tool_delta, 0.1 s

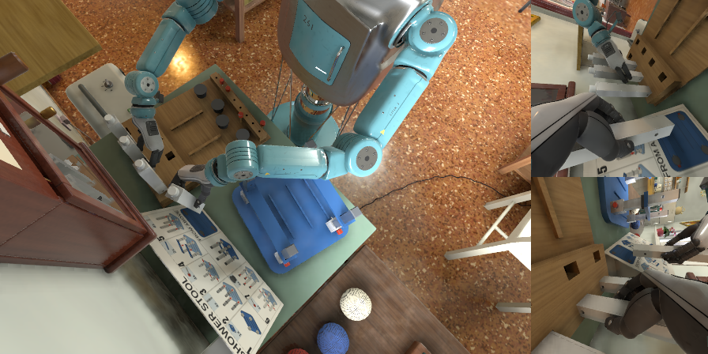R -308 858 334, -51 74 -43, 64 0 -77, 25, tips 16 26 124, 22 67 125, 4 67 126. L -142 760 190, -24 81 -53, 89 -4 -46, 25, tips 15 -26 124, 21 -66 125, 4 -66 125. Base. Camera 1732, 7 95 32, 100 -7 0

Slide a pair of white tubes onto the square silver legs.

R484500482500500500485t502524492i499484495m500490497 L499502499500500500485t502475492i499517495m500509497 B500500500
